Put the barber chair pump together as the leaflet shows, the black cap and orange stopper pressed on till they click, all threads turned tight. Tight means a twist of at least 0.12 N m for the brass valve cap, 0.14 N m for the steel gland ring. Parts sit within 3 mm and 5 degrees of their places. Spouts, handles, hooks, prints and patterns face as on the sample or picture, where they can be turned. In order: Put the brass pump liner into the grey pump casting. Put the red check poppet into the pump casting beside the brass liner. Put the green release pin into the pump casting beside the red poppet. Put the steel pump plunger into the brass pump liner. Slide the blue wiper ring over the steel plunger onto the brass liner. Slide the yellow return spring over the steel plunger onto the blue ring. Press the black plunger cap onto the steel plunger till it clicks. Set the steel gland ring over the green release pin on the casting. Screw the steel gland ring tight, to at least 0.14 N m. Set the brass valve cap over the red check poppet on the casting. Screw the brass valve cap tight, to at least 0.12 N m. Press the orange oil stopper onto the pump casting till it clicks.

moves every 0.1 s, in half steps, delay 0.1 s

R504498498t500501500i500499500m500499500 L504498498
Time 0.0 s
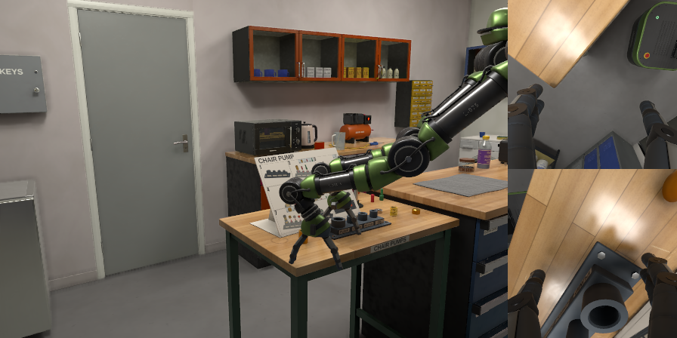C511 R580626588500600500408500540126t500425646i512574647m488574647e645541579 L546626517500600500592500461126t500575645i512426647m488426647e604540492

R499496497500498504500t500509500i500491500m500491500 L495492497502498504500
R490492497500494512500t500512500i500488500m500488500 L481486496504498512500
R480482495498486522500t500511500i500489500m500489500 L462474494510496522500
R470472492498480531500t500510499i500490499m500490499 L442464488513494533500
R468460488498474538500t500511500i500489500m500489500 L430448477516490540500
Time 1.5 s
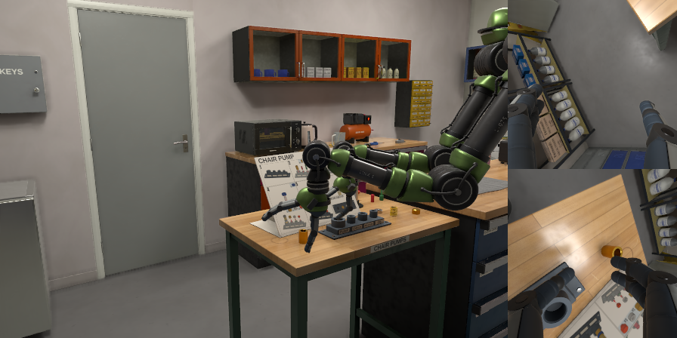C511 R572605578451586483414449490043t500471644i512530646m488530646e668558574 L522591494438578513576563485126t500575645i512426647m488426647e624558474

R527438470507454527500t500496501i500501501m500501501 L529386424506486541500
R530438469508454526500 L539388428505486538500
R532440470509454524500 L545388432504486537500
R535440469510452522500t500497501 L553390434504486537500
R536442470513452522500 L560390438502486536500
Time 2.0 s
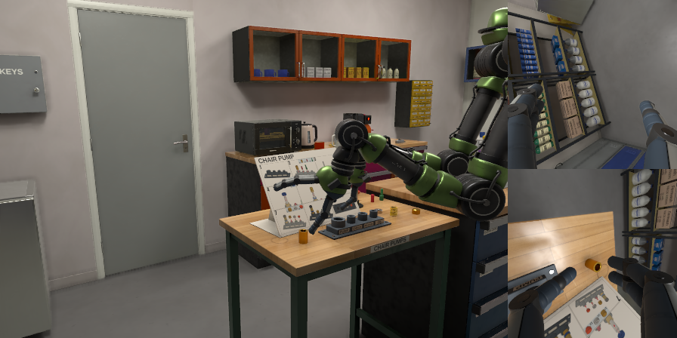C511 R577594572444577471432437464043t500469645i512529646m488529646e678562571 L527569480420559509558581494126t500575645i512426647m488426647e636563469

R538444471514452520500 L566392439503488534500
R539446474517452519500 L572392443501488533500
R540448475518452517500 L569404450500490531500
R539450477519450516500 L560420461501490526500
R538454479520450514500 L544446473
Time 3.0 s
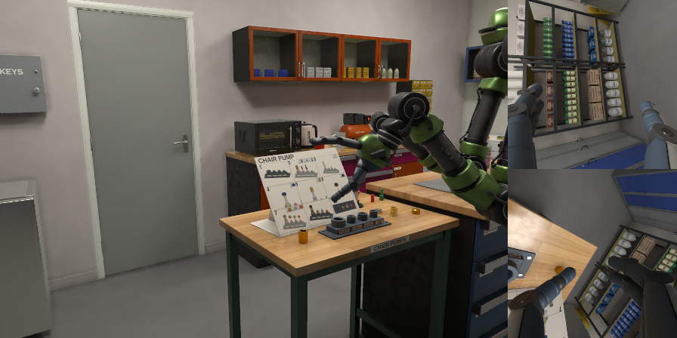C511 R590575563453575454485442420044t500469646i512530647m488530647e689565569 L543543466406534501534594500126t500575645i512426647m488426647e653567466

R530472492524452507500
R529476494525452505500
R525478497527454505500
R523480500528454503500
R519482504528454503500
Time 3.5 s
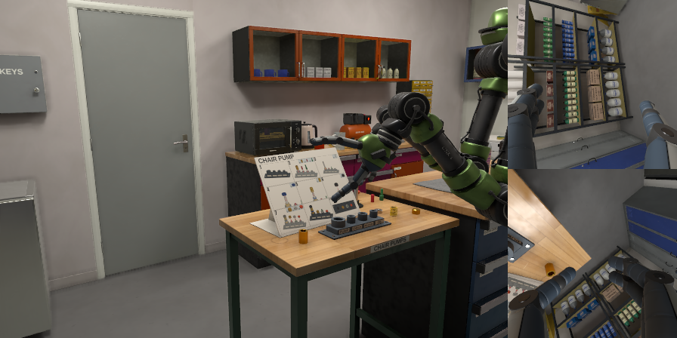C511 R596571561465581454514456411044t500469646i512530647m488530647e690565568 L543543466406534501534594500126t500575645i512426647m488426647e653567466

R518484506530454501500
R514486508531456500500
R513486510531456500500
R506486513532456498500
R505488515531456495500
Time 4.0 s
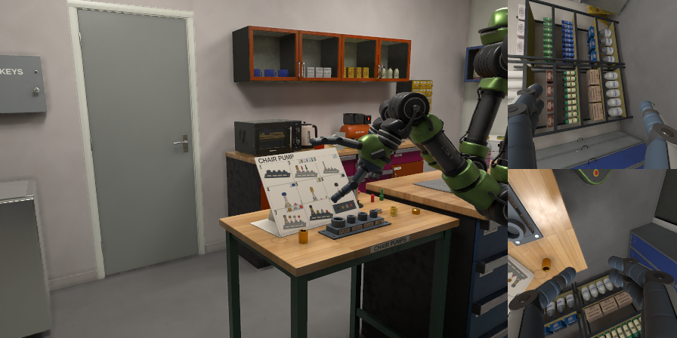C511 R599568563477590462541473413044t500469646i512530647m488530647e688565568 L543543466406534501534594500126t500575645i512426647m488426647e653567466

R500488516531458495500
R496488519534458494500
R492488521534458494500
R491488523535458493500
R487486522533460492500
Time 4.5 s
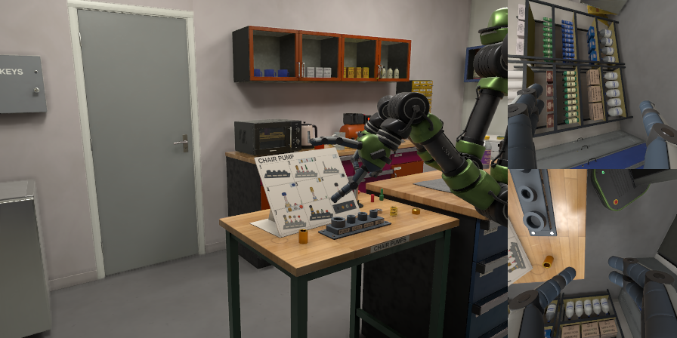C511 R598566567490597478564489424044t500469646i512530647m488530647e683564567 L543543466406534501534594500126t500575645i512426647m488426647e653567466

R484486523534460490500
R482486522531464491500
R484488519527470493500
R489490514519478495500
R495494509511488497500
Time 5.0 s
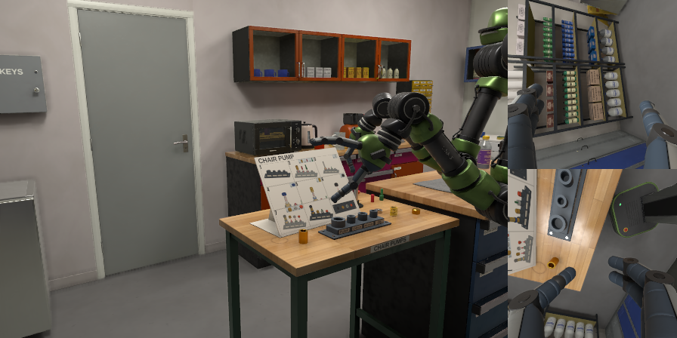C511 R595564571499600497580499440044t500469646i512530647m488530647e678562566 L543543466406534501534594500126t500575645i512426647m488426647e653567466

hold
hold
R502498501
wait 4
R506498501 L506498501
hold
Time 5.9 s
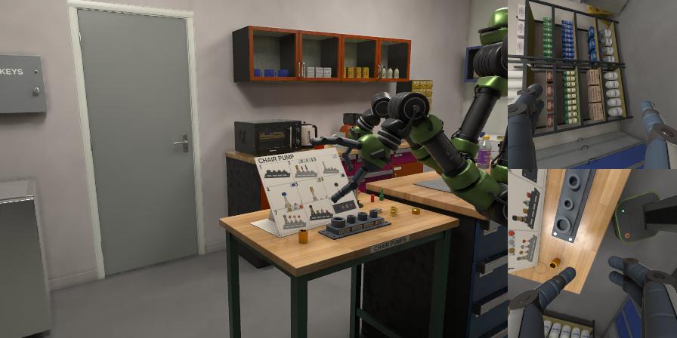C511 R594563572500600500582500443044t500469646i512530647m488530647e676561565 L543543466406534501534594500126t500575645i512426647m488426647e653567466

hold
hold
hold
R500500500t500499500i500501500m500501500
R487508502500498500500
R467520504500494500500
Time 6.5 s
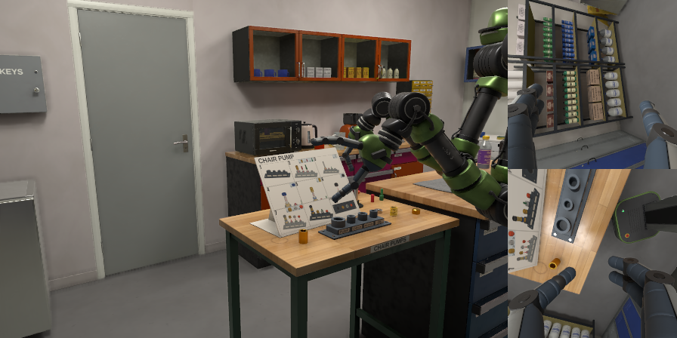C511 R594563572500600500582500443044t500469646i512530647m488530647e676562565 L544543466406534501534594500126t500575645i512426647m488426647e653567466

R439536508500490500500
R415552510500486500500
R394562514500484500500
R384570515500482500500
R380574514499482502500
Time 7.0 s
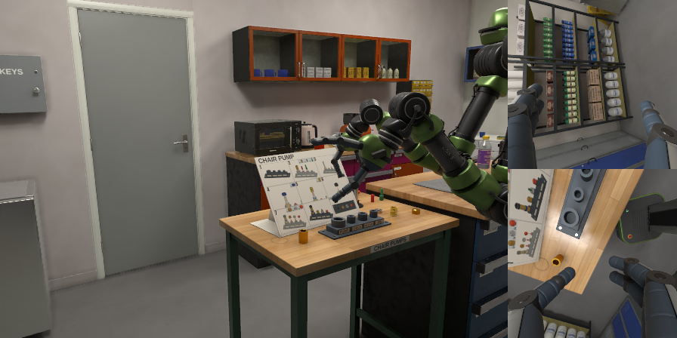C511 R583570573501600500586499449046t500468645i512530647m488530647e671560566 L544543466406534501534594500126t500575645i512426647m488426647e653567466

R380578514501482503500
R382584514501482503500
R388590512501482503500
R398600511499480502500
R409608511498480503500
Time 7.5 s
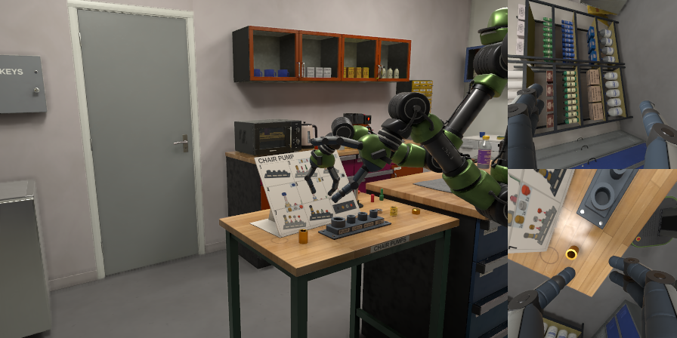C511 R559586576501600501591499459046t500468645i512530647m488530647e658553568 L544543466406534501534594500126t500575645i512426647m488426647e653567466

R428614511498480503500
R448614509500482504500
R469598505501486503500
R485578502501490503500
R496548500
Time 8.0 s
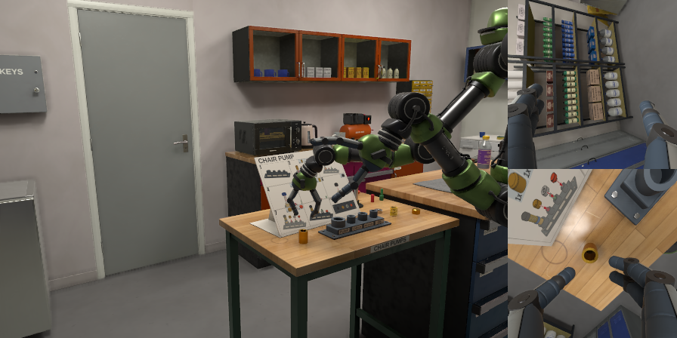C511 R545607578501600500596499471046t500468645i512530647m488530647e648545569 L543543466406534501534594500126t500575645i512426647m488426647e653567466

hold
R502508501499498502500
hold
hold
hold
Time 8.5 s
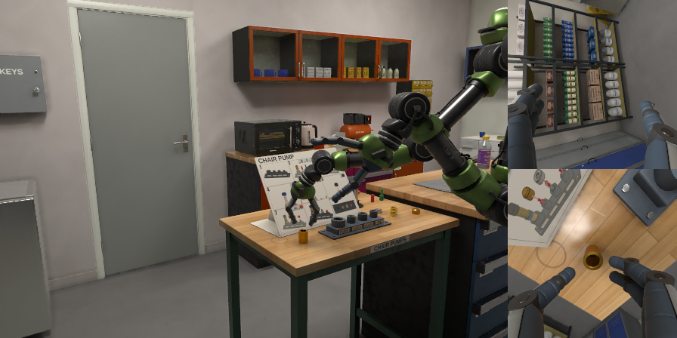C511 R544613578500600500596500474046t500468645i512530647m488530647e647544570 L544543466406534501534594500126t500575645i512426647m488426647e653567466

R502510501
R502522501
R502540501
R503550502
R504550500
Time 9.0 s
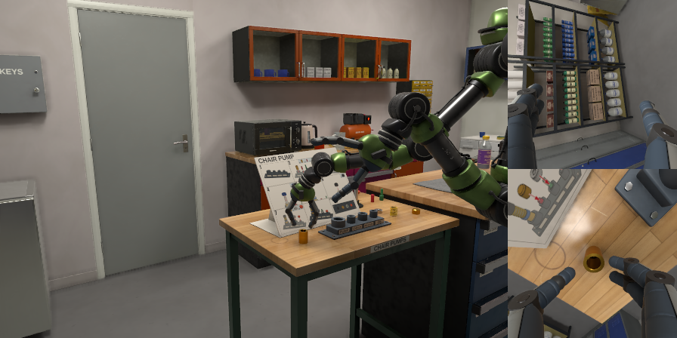C511 R544616578500600500596500474046t500468645i512530647m488530647e646543570 L544543466406534501534594500126t500575645i512426647m488426647e653567466

R504540500t500504500i500496500m500496500
R503524499t500505500i500495500m500495500
R503512499502502501500t500505500i500495500m500495500
Rt500505500i500495500m500495500
Rt500505500i500495500m500495500
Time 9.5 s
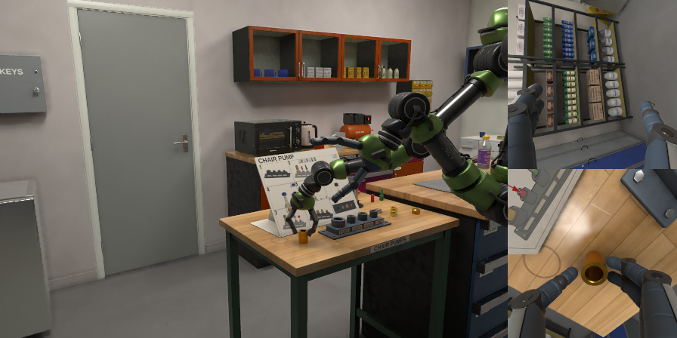C511 R544624578500600500596500474037t500472645i512526646m488526646e644541570 L544543466406534501534594500126t500575645i512426647m488426647e653567466

Rt500505500i500495500m500495500
Rt500505500i500495500m500495500
Rt500501500i500499500m500499500
R503498502t500508497i500495498m500495498
Rt500515494i500489496m500489496
Rt500520492i500485495m500485495
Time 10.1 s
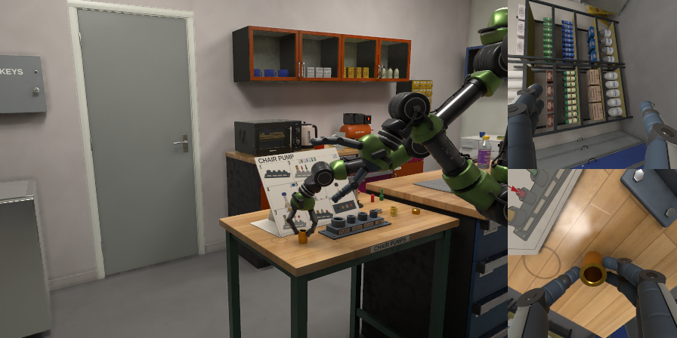C511 R544624578500600501596500473028t500477645i512522646m488522647e643541570 L544543466406534501534594500126t500575645i512426647m488426647e653567466

Rt500518493
Ri500485495m500485495
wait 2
R503492502
R503484502
R505466503499502502500
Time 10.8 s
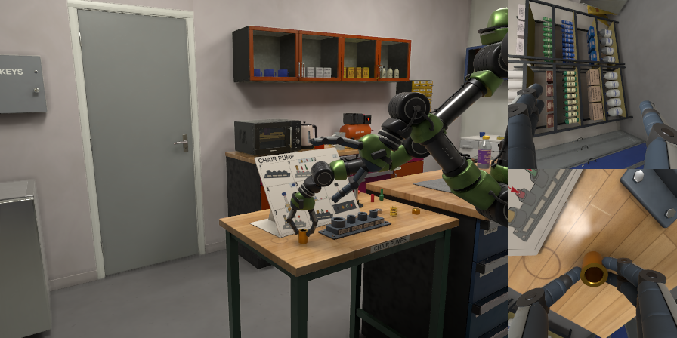C511 R544624578500600501596500473026t500479644i512521646m488522646e643541570 L544543466406534501534594500126t500575645i512426647m488426647e653567466

R511448504499506502500
R527424514500512500500
R547406526500518500500
R579410543500524500500
R605424558498530499500
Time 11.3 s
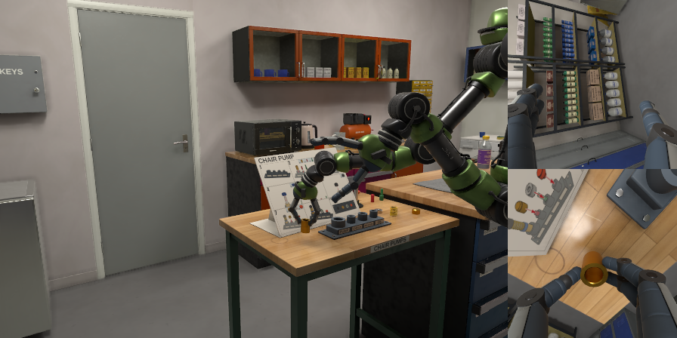C511 R548612580500600500594501467026t500479644i512521646m488522646e650546570 L543543466406534501534594500126t500575645i512426647m488426647e653567466

R626450570498534499500
R633468574498536499500
R633484574500536500500
R624494569501534498500
R602504556501528498500
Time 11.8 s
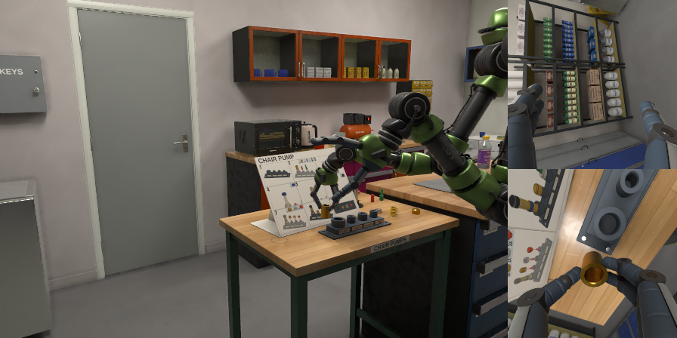C511 R570604593499600500585501447026t500479644i512521646m488522646e669558572 L544543466406534501534594500126t500575645i512426647m488426647e653567466

R576512541501522498500
R547512523501514498500
R525508513
hold
L503498499
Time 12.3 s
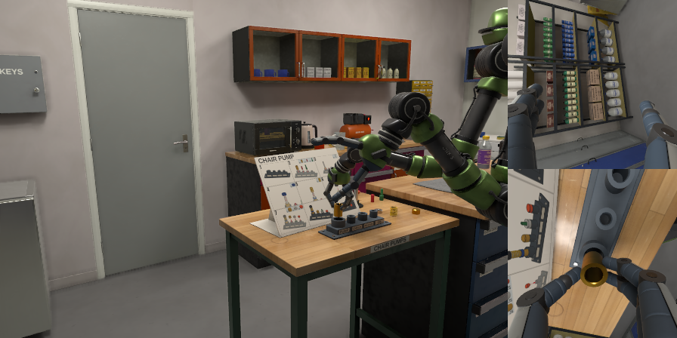C511 R582606600500600500578500437026t500479644i512521646m488522646e680563573 L544543466406534501534594500126t500575645i512426647m488426647e653567466

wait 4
R501498498
hold
hold
R501500498498500499500
R501504498
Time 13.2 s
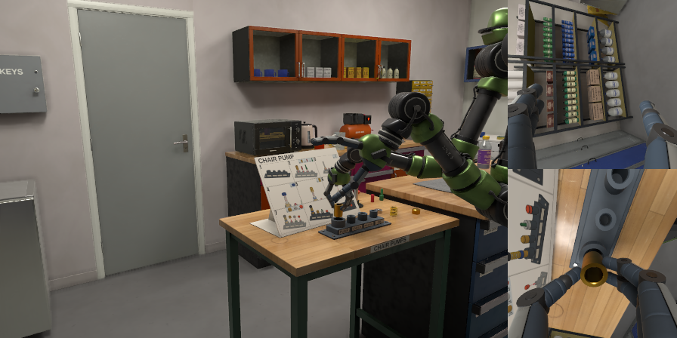C511 R582606600500600500578500437026t500479644i512521646m488522646e680563573 L544543466406534501534594500126t500575645i512426647m488426647e653567466

R501508498497500498500
R503510499497500498500
R502512501498500496500
R503512499
R503512499
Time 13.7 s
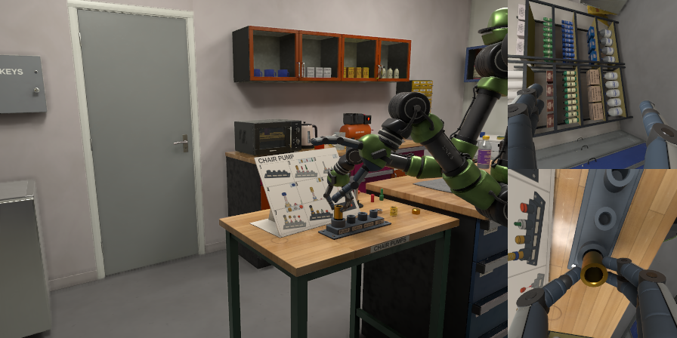C511 R582608599502600499578498437026t500479644i512521646m488522646e679562573 L544543466406534501534594500126t500575645i512426647m488426647e653567466

R503512499
R503512499
R503512499
R502512501
R502512501
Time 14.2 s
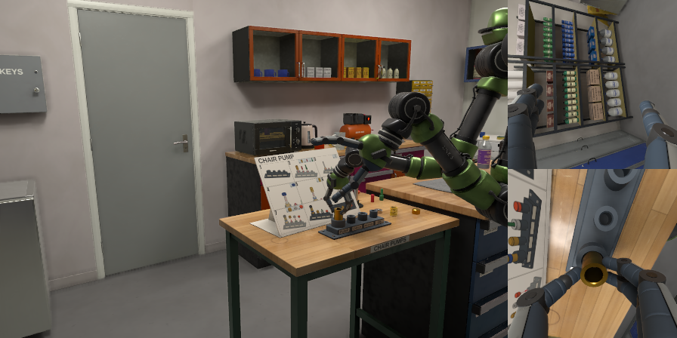C511 R582611599503600498578497437026t500479644i512521646m488522646e679562573 L544543466406534501534594500126t500575645i512426647m488426647e653567466

R502512501
R503512499
R503512499
R503512499t500516494i500484494m500484494
R503512499
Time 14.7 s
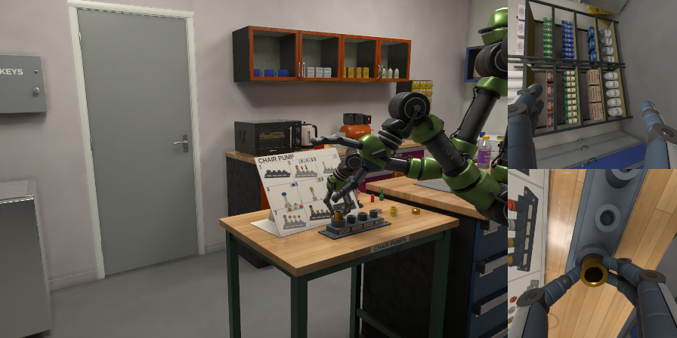C511 R582613599502600498578497437026t500479644i512521646m488522646e679562573 L544543466406534501534594500126t500575645i512426647m488426647e653567466

R503512499
R503510499
hold
hold
hold
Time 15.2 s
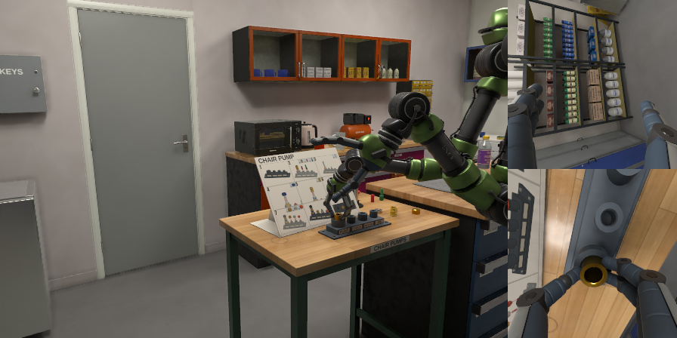C511 R582616599502600498578497437026t500478644i512521646m488521646e680563573 L544543466406534501534594500126t500575645i512426647m488426647e653567466

hold
R502500501499502502500t500508498i500492498m500492498
R502498501t500501500i500499500m500499500
Rt500499500i500501500m500501500
R503498499500502500500t500497500i500502500m500502500
Rt500496500i500503500m500503500
Rt500493500i500507500m500507500
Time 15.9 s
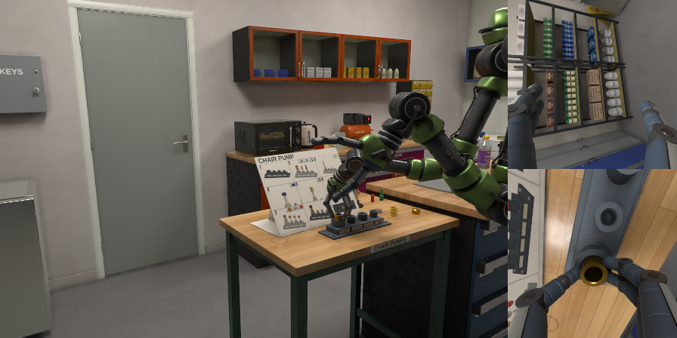C511 R582616599502600498577497436030t500476645i512523647m488523647e680563573 L544543466406534501534594500126t500575645i512426647m488426647e653567466

Rt500494500
hold
hold
R502496501
R502488501t500499501
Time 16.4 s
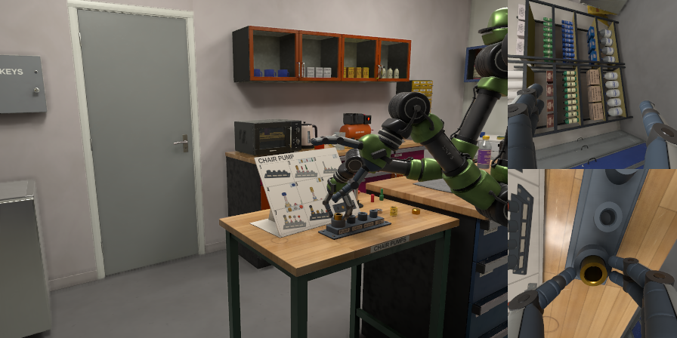C511 R582616599502600498577497436044t500469645i512530647m488530647e680563573 L544543466406534501534594500126t500575645i512426647m488426647e653567466

R503472502
R508456507500502500500t500503500i500496500m500496500
R531452530500508500500t500505500i500495500m500495500
R558460558500514500500t500505500i500495500m500495500
R584476585500522500500t500505500i500495500m500495500
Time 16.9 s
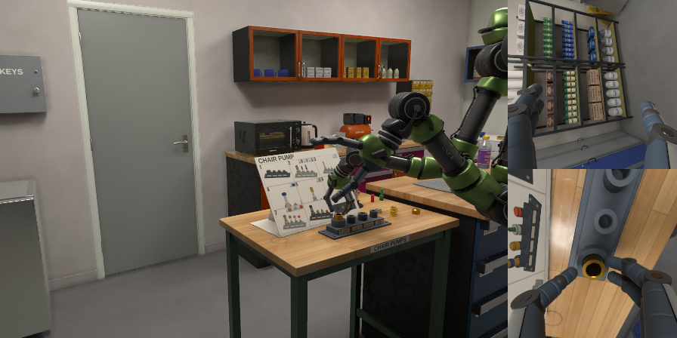C511 R584610601502600498576497435038t500472645i512527647m488527647e680563573 L544543466406534501534594500126t500575645i512426647m488426647e653567466

R600486602500528500500t500505500i500495500m500495500
R608496608500532500500t500505499i500497499m500496499
R608500611502534501500t500502500i500498500m500498500
R607504613502534501500t500506498i500496499m500496499
R606504615503534499500t500499500i500501500m500501500
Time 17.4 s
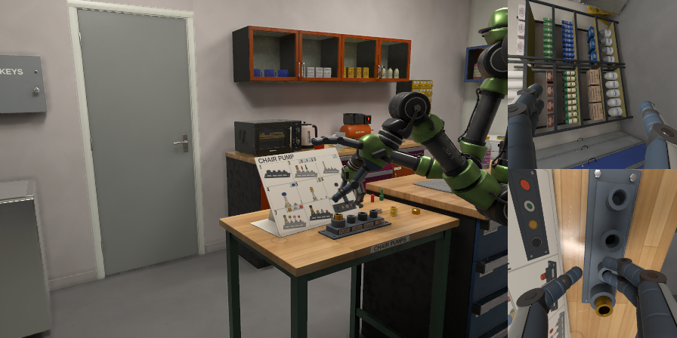C511 R602608621501600498562498421027t500478645i512522646m488522646e690565575 L544543466406534501534594500126t500575645i512426647m488426647e653567466

R604504615501536498500t500505499i500497499m500497499
R599504619501536498500t500498501i500501501m500501501
R595506622501536498500
R591506624503536499500
R586504628503536499500
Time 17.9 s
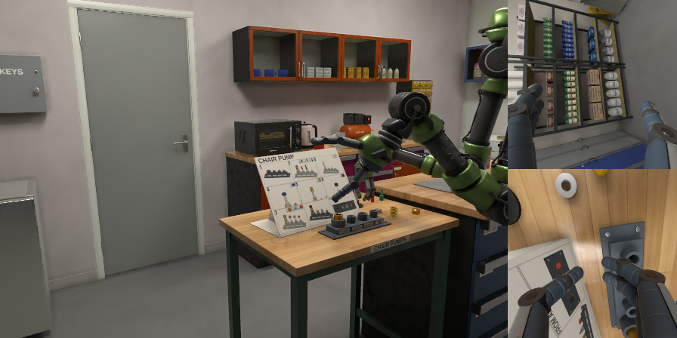C511 R621609643501600498542498409025t500479645i512521647m488521647e696566576 L544543466406534501534594500126t500575645i512426647m488426647e653567466

R582504633503534499500
R576504634502532501500
R572504636502532501500
R569504639503530499500
R565504641503528499500
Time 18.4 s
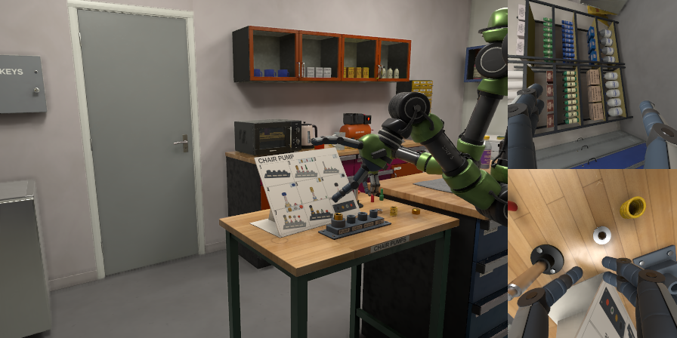C511 R636610669500600498521498402026t500478645i512521647m488521647e694565585 L544543466406534501534594500126t500575645i512426647m488426647e653567466

R562504642503526499500
R560506641503524499500
R557508634503522499500
R555510623503518499500
R544514598503514499500
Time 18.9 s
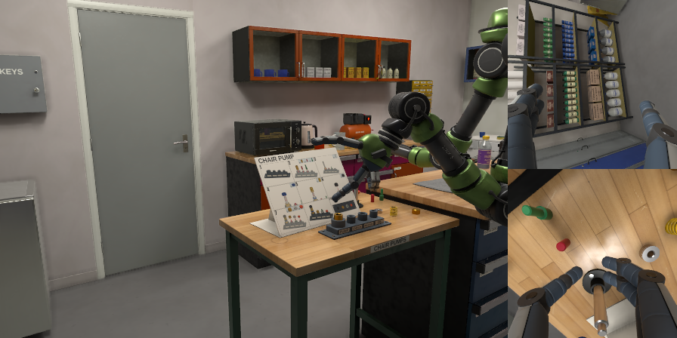C511 R647612696500600499504499400026t500478645i512521647m488521647e690559601 L544543466406534501534594500126t500575645i512426647m488426647e653567466

R533516573502510501500
R519512542
R511506521502504501500
hold
hold
